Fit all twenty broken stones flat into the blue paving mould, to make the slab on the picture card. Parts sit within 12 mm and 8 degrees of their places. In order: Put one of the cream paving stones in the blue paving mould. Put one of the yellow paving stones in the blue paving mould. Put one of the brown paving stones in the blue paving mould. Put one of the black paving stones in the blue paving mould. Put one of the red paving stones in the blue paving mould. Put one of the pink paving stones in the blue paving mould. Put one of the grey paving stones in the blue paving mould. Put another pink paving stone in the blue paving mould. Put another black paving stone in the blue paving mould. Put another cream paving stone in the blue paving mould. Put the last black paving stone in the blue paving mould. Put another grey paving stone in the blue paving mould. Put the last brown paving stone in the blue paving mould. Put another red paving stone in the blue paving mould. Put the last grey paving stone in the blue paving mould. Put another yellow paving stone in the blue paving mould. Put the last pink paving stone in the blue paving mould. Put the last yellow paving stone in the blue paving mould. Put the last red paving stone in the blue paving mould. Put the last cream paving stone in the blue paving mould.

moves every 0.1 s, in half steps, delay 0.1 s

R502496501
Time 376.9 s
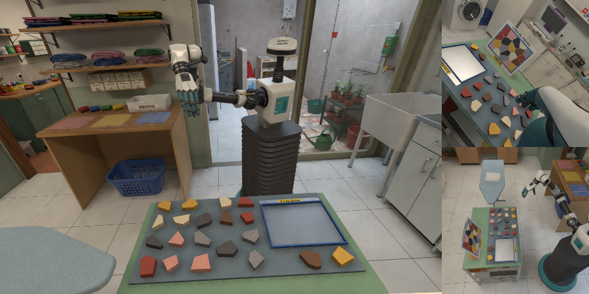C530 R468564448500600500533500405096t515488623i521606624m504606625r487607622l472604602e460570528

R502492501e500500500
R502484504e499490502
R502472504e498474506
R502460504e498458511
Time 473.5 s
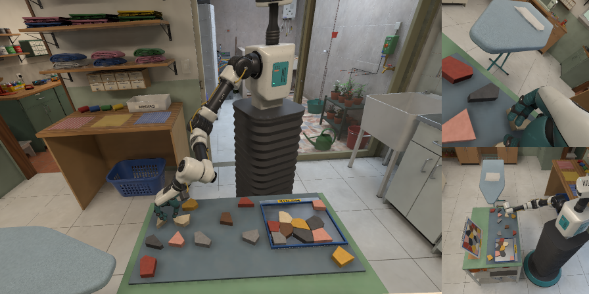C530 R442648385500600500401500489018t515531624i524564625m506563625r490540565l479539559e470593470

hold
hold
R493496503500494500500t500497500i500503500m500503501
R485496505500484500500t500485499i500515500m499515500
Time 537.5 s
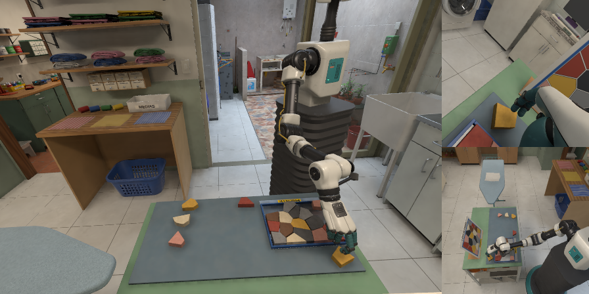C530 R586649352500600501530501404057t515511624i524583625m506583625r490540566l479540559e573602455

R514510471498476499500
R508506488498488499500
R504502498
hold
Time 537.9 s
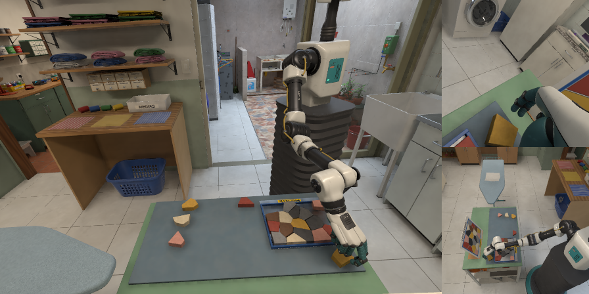C530 R588651348500600500540500408057t515511624i524583625m506583625r490540566l479540559e575598449

hold
R501508503
R501520503
R501526503
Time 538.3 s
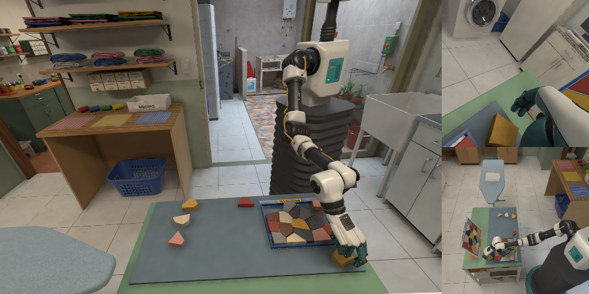C530 R587653348501600500540500408057t515511624i524583625m506583625r490540566l479540559e575598449

R501522503
R502514504
R502508504t500506500i500494500m500494500
R501504503t500512500i500488500m500488500
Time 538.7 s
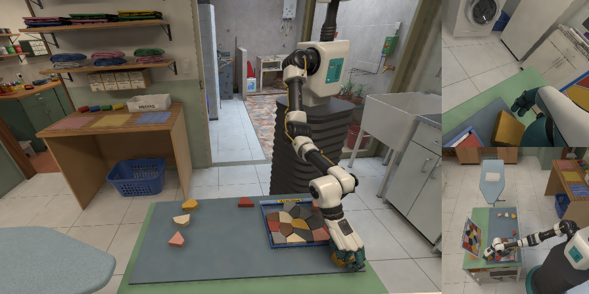C530 R588657348501600500540500408055t515512625i524582625m506582625r490540566l479540559e576598449

R499502502i500488500m500488500
R501500503t500510500i500493500m500493500
Rt500502499i500500499m500501499r500500499
Rt501507498i499499499m500499498r500500497l500500498
Rt502511497i499496499m500496498
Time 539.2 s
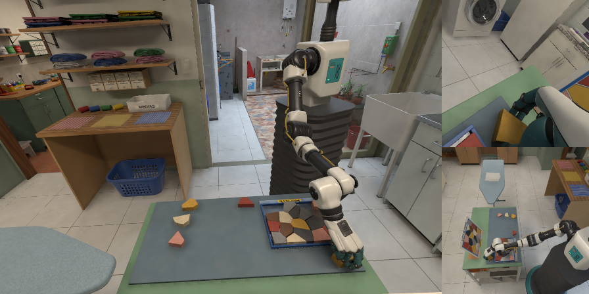C530 R588658348500600500540500408040t515518625i524574625m506574625r490540566l479540559e577598449

Rr500500497l501500497
R502486501t501512498i500493499m500494499r500500497
R501468503m500493499r500500497l501501498
R496450507499504502500i500492499r500500497l500501498
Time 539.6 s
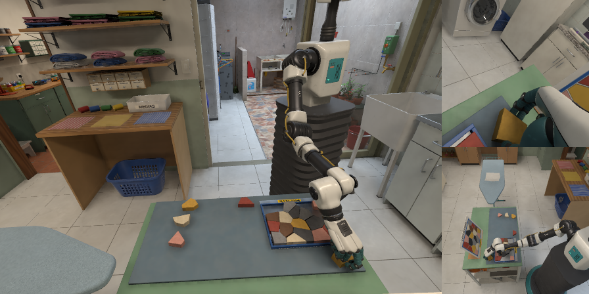C530 R588657348501600500540500408039t515520624i524574625m506574625r490540562l479540556e576598449

R490444515500512500500r500500497l500500498
R481452526500526500500i499493499l500500498
R467474540500540500500r500501497l500501498
R455490552500554500500
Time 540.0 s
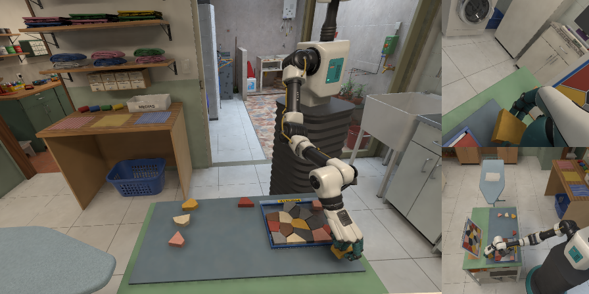C530 R585648351500600500528500404038t515520624i524573625m507573625r490540559l479540553e571602456

R447496559500562500500
R445496562500566500500r500501499l500501498
R444498564502568501500
R444498564502568501500
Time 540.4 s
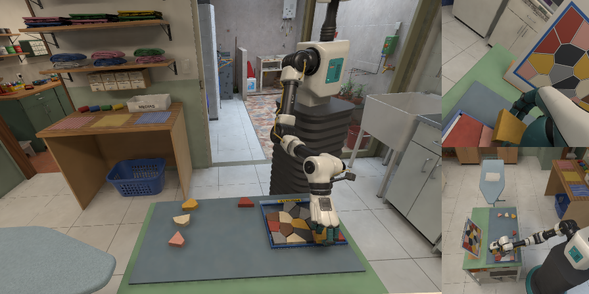C530 R573648363500600499484500401038t515520624i524573625m507573625r490541557l478542551e565608469

R444496564500566500500r500501499
R444496564500568500500
R444498564502568501500
R444498564502568501500
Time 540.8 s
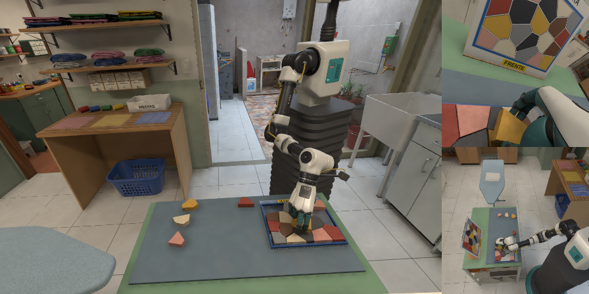C530 R562648376501600499440500420038t515520624i524573625m507573625r490542556l478542551e561610476

R442498563502568501500
R442496563502566501500
R444498564502568501500
R446498560502564501500
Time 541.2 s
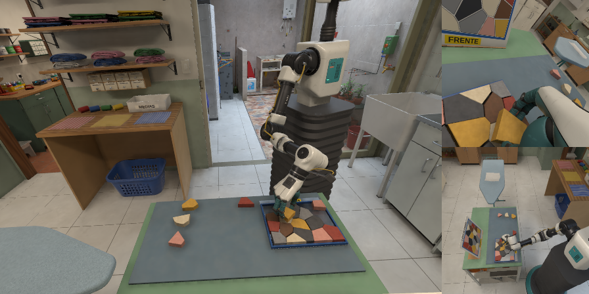C530 R549648389500600499410500457038t515520624i524573625m507573625r490542556l478542550e556610480

R453500553503556499500
R465502539503542499500
R479504525503528499500
R490506515502514501500
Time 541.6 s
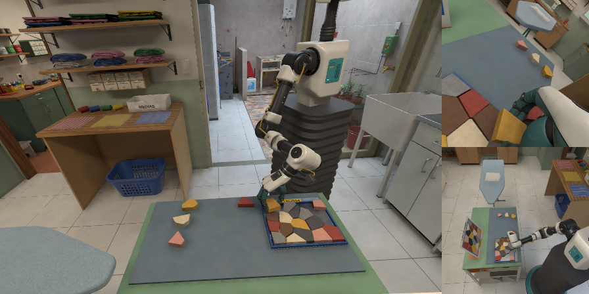C530 R540648399500600499400500491038t515520624i524573625m507573625r490542556l478542550e551608481

R497502505502506501500
hold
hold
hold
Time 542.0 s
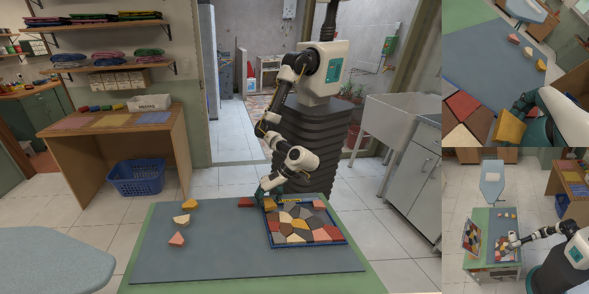C530 R539649400500600500400500496038t515520624i524573625m507573625r490542556l478542550e551608481

R502502501500498500500
R503506502
R503510502500498500500
R503512499
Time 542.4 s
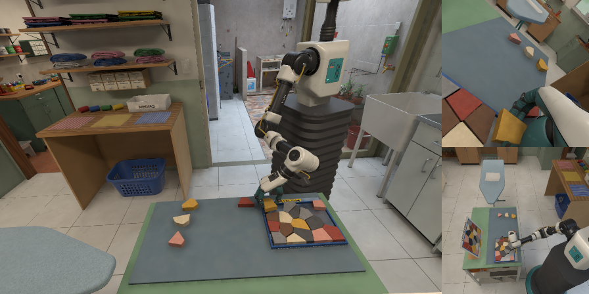C530 R540651400500600500400500495038t515520624i524573625m507573625r490542556l478542550e552608481

R503512499
R504510498
R503510499
R502510501
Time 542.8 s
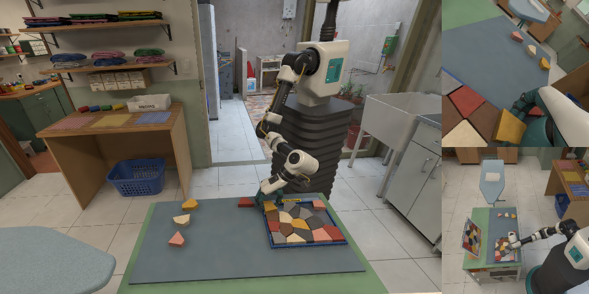C530 R540654399500600500400500494038t515520624i524573625m507573625r490542556l478542550e553609481

R502510501
R500508500t500509499i500495499m499496499
R500504500t500503500i500498500m500499500
R502502501t500499500i500501500m500501500
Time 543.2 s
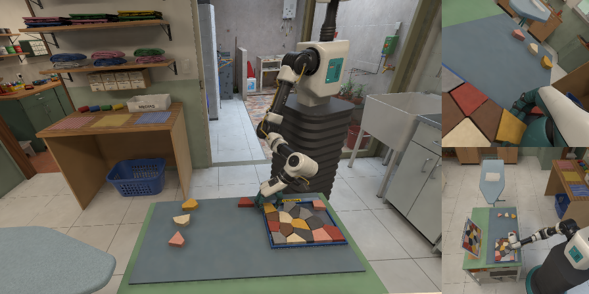C530 R540657399500600500400500494039t515519624i524573625m506573625r490542556l478542550e554609481

Rt500497500i500504500m500503500
Rt500496500i500506500m500506500
Rt500495500i500507500m500508500r500500503l500498503
Rt500497500m500508500r500499504
